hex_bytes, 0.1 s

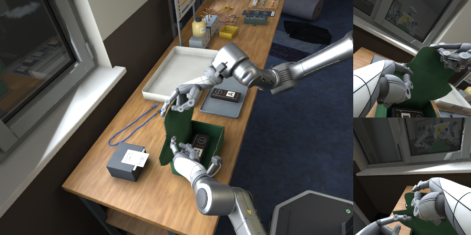R -49 576 563, -27 71 -65, -93 0 38, 0, tips 27 86 102, 31 118 131, 5 43 73, -11 41 63. L -26 665 520, 28 37 89, 95 0 -30, 0, tips 27 -86 102, 31 -119 131, 5 -43 71, -11 -41 64. Base. Camera 1644, -9 71 70, 99 12 0

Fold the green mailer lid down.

7FC790808800800800FFF8008008008008008008048027F1800800800800800800800800800FFF800800800800800800800800800800800800800800800
